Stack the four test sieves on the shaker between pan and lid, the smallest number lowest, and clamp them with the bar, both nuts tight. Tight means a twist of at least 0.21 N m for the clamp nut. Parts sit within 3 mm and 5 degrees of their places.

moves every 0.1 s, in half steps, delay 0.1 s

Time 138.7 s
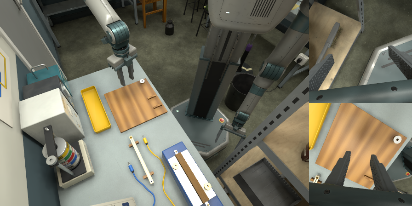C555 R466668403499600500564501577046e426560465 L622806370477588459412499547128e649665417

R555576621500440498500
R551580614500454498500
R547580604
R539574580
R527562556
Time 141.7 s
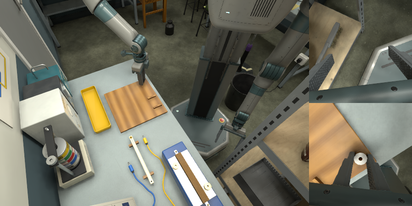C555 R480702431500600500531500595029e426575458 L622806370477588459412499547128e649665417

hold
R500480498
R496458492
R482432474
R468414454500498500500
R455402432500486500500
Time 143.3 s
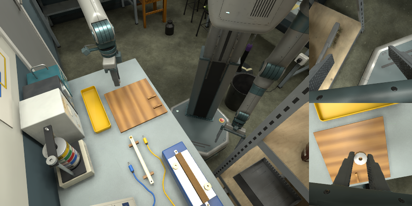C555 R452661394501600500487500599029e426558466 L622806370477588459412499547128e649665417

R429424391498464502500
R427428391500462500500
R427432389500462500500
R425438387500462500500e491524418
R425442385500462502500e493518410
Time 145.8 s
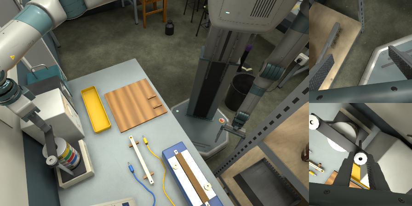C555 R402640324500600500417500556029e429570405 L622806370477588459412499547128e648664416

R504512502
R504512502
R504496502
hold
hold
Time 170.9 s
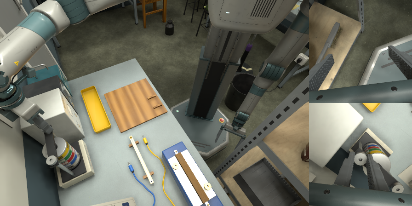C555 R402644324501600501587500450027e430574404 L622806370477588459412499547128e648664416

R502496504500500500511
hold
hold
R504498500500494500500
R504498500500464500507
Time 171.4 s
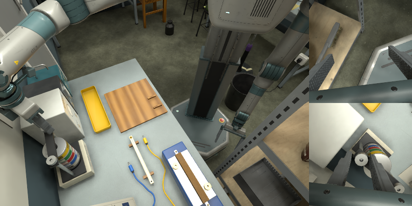C555 R402643324501600501587500450041e430574404 L622806370477588459412499547128e648664416

R502498500500428500500
R502496502500390500500
R502496502500366500500
R504496502500352500500
R504496502500346500500
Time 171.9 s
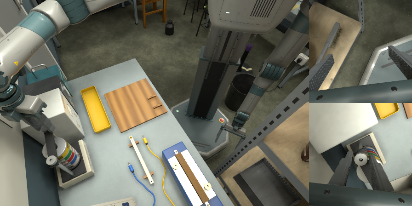C555 R402644324500600501600500495038e430574404 L622806370477588459412499547128e648664416

R502496502500344500500
R502498502500344500500
R502498502500344500500
R502498502500344500500
R502496502500344500500
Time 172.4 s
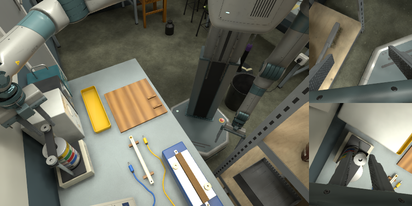C555 R402644324499600501556500583038e430573404 L622806370477588459412499547128e648664416

R502496502500344500500
R504496500500344500500
R504496500500344500500
R504496500500354500500
R504496502500370500500
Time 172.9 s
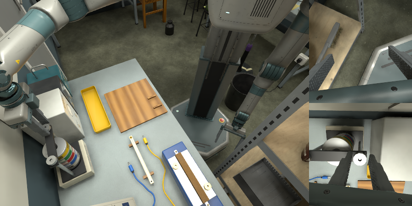C555 R402644324499600500457500590038e429572405 L622806370477588459412499547128e648664416

R504498502500408500500
hold
hold
R502496502500492500478
hold
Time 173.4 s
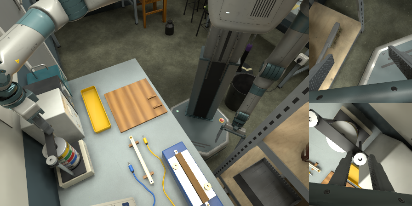C555 R402644324500600499414500551038e429572405 L622806370477588459412499547128e648664416

hold
hold
R502496502500506502500
R502496502500536502500
R502496502500574502500
R502496504500610502500
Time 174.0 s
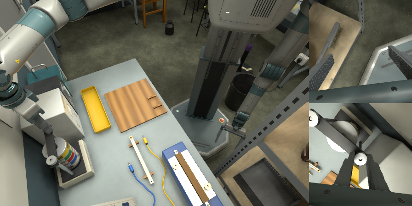C555 R402644324500600499415500553027e429572405 L622806370477588459412499547128e648664416

R500496504500634500500
R500496504500648500500
R500496504500654500500
R502496504500656502500e502498492
R502496504500656500500
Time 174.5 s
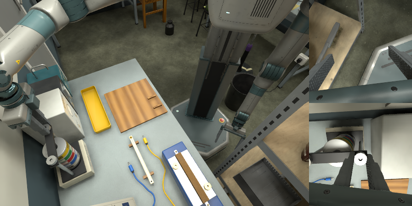C555 R402644324499600500483500599027e430573405 L622806370477588459412499547128e648664416

R502496504500656500500
R502496504500656500500
R502496504502656500500
R502496504502658500500
R502496504500658500500
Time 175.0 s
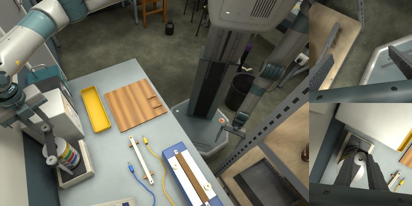C555 R402644324500600501576500565027e430573404 L622806370477588459412499547128e648664416

R502496504500656500500
R502496504500646500500
R502496504500630500500
R502496504500592500500
R502496504500554500500
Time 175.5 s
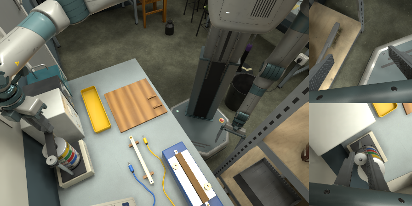C555 R402644324500600501596500471027e430574404 L622806370477588459412499547128e648664416

hold
hold
hold
hold
R502496504500500500514
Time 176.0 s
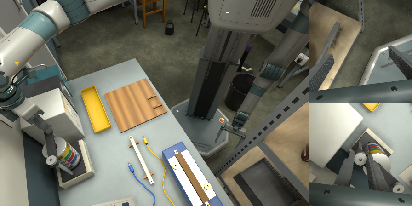C555 R402644324500600501586500449027e430575404 L622806370477588459412499547128e648664416

R502496504500498500511
hold
hold
R504496500500494500500
R504498500500464500500
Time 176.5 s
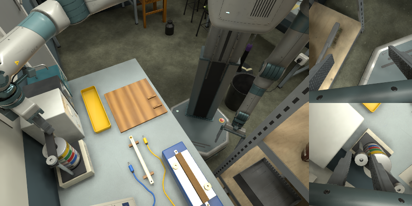C555 R402644324500600501586500450039e430575404 L622806370477588459412499547128e648664416

R504498502500428500500
R502496502500392500500
R502496502500368500500
R502496502500354500500
R502498502500346500500
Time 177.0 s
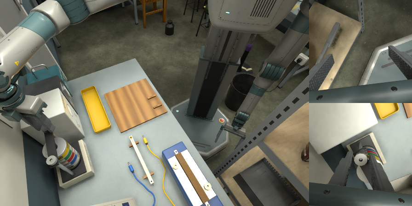C555 R402644324500600501600500494038e430574404 L622806370477588459412499547128e648664416

R502498502500344500500
R502496502500344500500
R504496502500344500500
R504496502500344500500
R504496502500342500500
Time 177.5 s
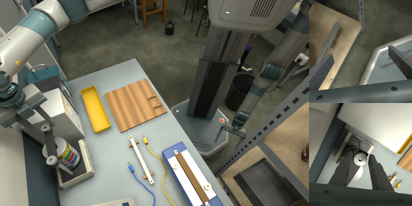C555 R402644324499600501556500583038e430573404 L622806370477588459412499547128e648664416

R502496502500342500500
R502496500500342500500
R502498500500346500500
R504498500500354500500
R504498502500370502500
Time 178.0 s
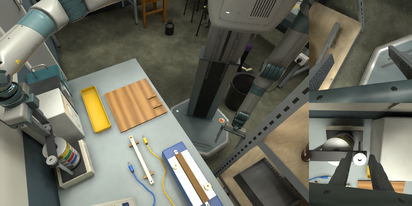C555 R402644324499600500457500590038e429572405 L622806370477588459412499547128e648664416

R504496502500408502500
hold
R502496502500478500500
R502496502500492500478
hold
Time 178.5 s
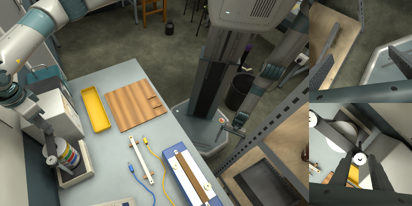C555 R402644324499600499414500551038e429572405 L622806370477588459412499547128e648664416

hold
hold
R502498502500506500500
R502498502500536500500
R502498504500572500500
R502498504500610500500
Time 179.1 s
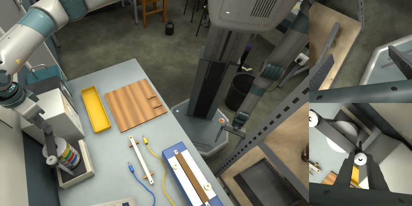C555 R402644324499600499415500553027e429572405 L622806370477588459412499547128e648664416

R502498504500634500500
R502498504500648500500e502498494
R502498504500654500500
R502498504500656500500
R502498504500656500500
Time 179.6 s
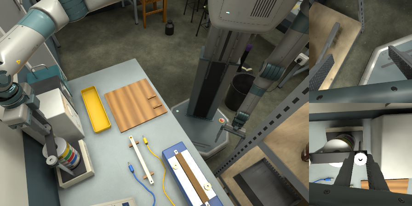C555 R402644324499600500483500598027e429572405 L622806370477588459412499547128e648664416

R502498504500658500500
R502498504500658500500
R502498504500658500500
R502498504500658500500
R502498504500656500500
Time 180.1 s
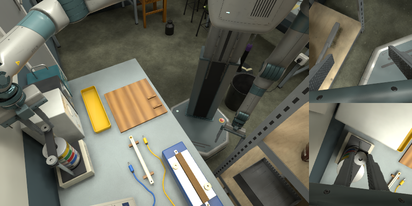C555 R402644324499600501576500565027e430573404 L622806370477588459412499547128e648664416

R502498504500654500500
R502498504500646500500
R502498504500630500500
R502498504500592500500
hold
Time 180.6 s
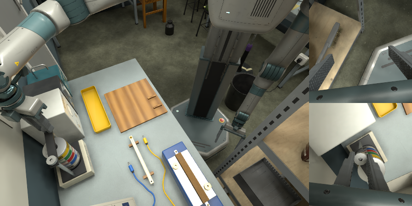C555 R402644324500600501596500471027e430574404 L622806370477588459412499547128e648664416

hold
R502498504500508500500
hold
hold
hold
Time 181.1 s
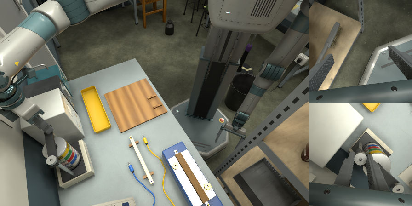C555 R402644324501600501587500450027e430575404 L622806370477588459412499547128e648664416

R502498504500500500514
R502498504500500500511
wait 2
R502496504500498500500
hold
R504496500500492500500
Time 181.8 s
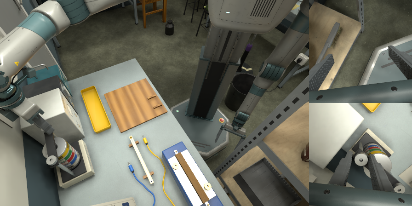C555 R402644324501600501586500450038e430575404 L622806370477588459412499547128e648664416

R504496500500464500500
R504496502500428500500
R502496502500392500500
R502496502500366500500
R502496502500354500500
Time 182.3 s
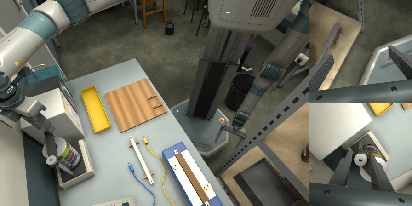C555 R402644324501600501597500477038e430574404 L622806370477588459412499547128e648664416

R502498502500346500500
R502498502500344500500
R502498502500344500500
R504496502500344500500
R504496502500344500500
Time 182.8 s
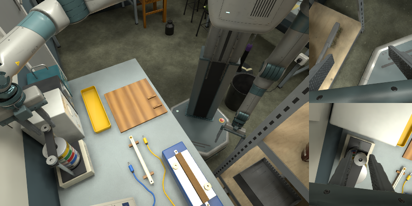C555 R402644324499600501572500570038e430573404 L622806370477588459412499547128e648664416

R504496502500344500500
R502496502500344500500
R502496500500342500500
R502498500500344500500
R504498500500354500500
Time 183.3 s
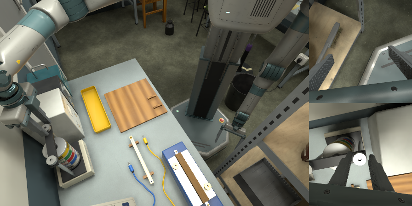C555 R402644324499600500476500597038e429573405 L622806370477588459412499547128e648664416

R504498502500370500500
R504496502500408500500
hold
hold
R502496502500492500478
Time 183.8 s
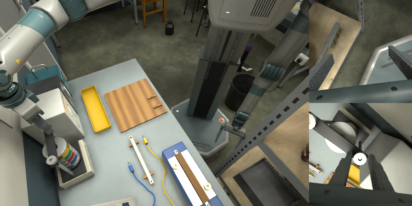C555 R402644324500600499415500553038e429572405 L622806370477588459412499547128e648664416

hold
hold
hold
R502498502500508502500
R502498502500536502500
R502498502500572502500
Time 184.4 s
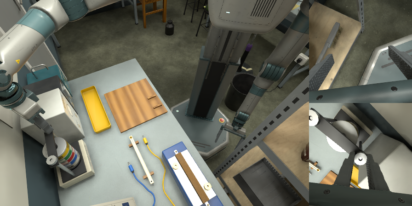C555 R402644324500600499413500550027e429572405 L622806370477588459412499547128e648664416

R502498504500610500500
R500498504500634500500
R500498504500648500500e502500496
R500498504500654500500
R500498504500656500500
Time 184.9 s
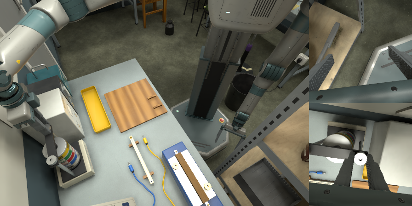C555 R402644324499600499463500593027e429573405 L622806370477588459412499547128e648664416

R500498504500656500500
R502498504500656500500
R502498504500656500500
R502498504500658500500
R502498504500658500500
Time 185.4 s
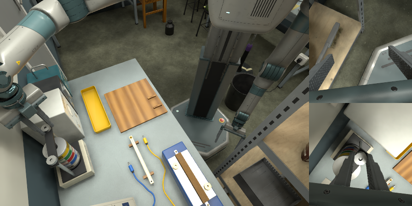C555 R402644324499600500561500579027e430573405 L622806370477588459412499547128e648664416

R502498506500658500500
R502498506500656500500
R502498506500646500500
R502498506500630500500
R502498506500592500500
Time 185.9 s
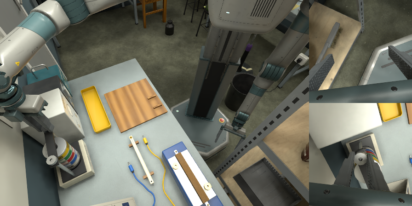C555 R402644324500600501599500488027e430574404 L622806370477588459412499547128e648664416

hold
hold
hold
hold
hold
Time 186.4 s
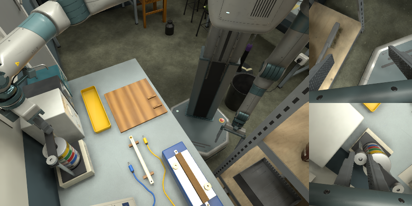C555 R402644324500600501587500450027e430575404 L622806370477588459412499547128e648664416

R504496502
hold
hold
hold
R504496502500500500500
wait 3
R504496502500500500514
R504496502500500500511
hold
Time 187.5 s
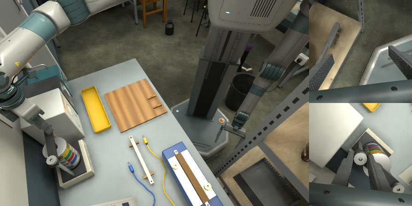C555 R402644324500600501587500450041e430575404 L622806370477588459412499547128e648664416

R502498502500478500500
R502498504500444500500
R502498506500404500500
R502496504500374500500
R502496504500358500500
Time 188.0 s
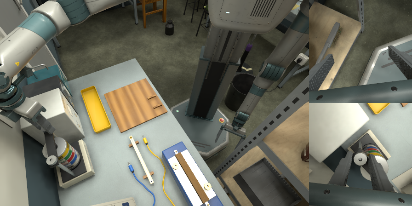C555 R402644324500600501596500471038e430575404 L622806370477588459412499547128e648664416

R502496502500350500500
R502496502500346500500
R502496502500344500500
R502496502500342500500
R502498502500342500500
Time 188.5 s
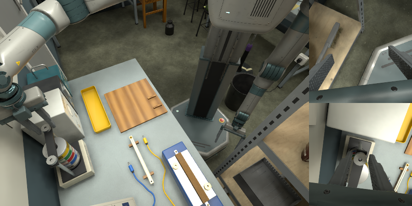C555 R402644324499600501578500563038e430574404 L622806370477588459412499547128e648664416

R502498502500342500500
R504498502500344500500
R504496500500344500500
R504496500500344500500
R502496500500350502500
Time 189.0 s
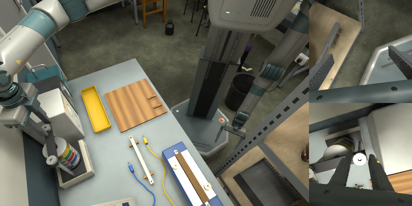C555 R402644324499600500484500599038e429573405 L622806370477588459412499547128e648664416

R502496502500360502500
R504498502500392500500
R504496502500432500500
hold
R502496502500488500478
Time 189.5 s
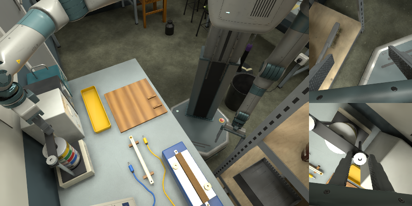C555 R402644324500600499416500554038e429572406 L622806370477588459412499547128e648664416

hold
hold
hold
hold
R502498502500526500500
R502498502500566500500
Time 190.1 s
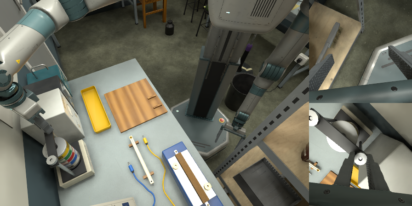C555 R402644324500600499413500550027e429572406 L622806370477588459412499547128e648664416

R502498502500606500500
R502498504500632500500
R502498504500648500500
R502498504500654500500
R502498504500658500500
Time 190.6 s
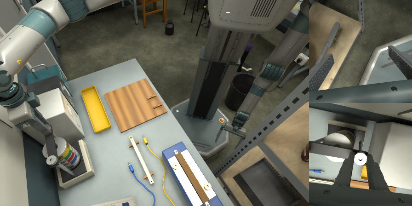C555 R402644324499600499459500591027e429573405 L622806370477588459412499547128e648664416

R502498504500658500500
R502498504500658500500
R502498504500658500500
R502498504500654500500
R502498506500648500500
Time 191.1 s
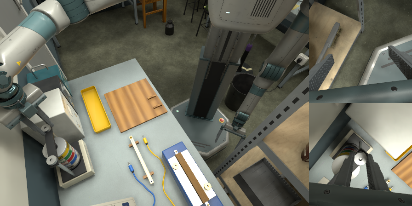C555 R402644324499600501558500582027e430574405 L622806370477588459412499547128e648664416

R502498506500618500500e502500496
R502498506500576500500
hold
hold
hold
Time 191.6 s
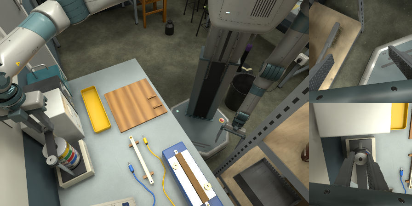C555 R402644324500600501597500525027e430574404 L622806370477588459412499547128e648664416

hold
R504496502
hold
hold
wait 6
R504496502500500500515
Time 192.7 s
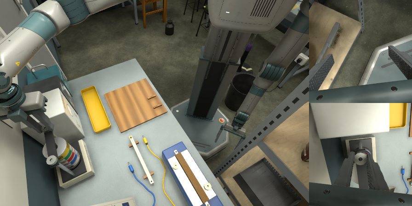C555 R402644324500600501597500522027e430574404 L622806370477588459412499547128e648664416

R504496502500500500511
hold
hold
R502498502500488500500
R502498504500448500500
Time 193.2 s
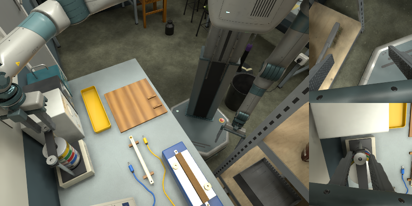C555 R402644324500600501597500523038e430574404 L622806370477588459412499547128e648664416

R500498506500406500500
R500498506500376500500
R502496504500374500500
R502496502500408500500
hold
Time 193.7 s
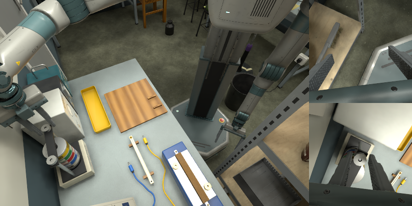C555 R402644324499600501566500575038e430574404 L622806370477588459412499547128e648664416

R502498502500478500500
R504498502500492500478
hold
hold
hold
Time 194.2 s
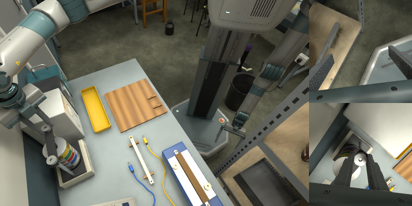C555 R402644324499600501553500585027e430574404 L622806370477588459412499547128e648664416

R504496504500514500500
R504496504500556500500
R504498504500600500500
R504498504500634500500
R504498502500648500500
R504498502500654500500
